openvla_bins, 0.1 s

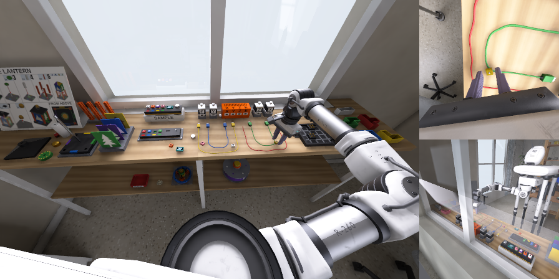R 327 1 672, -1 67 74, -41 -68 61, 27. Base. Camera 526, 0 -67 -74

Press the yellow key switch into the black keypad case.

128 129 128 128 128 128 1 128 128 128
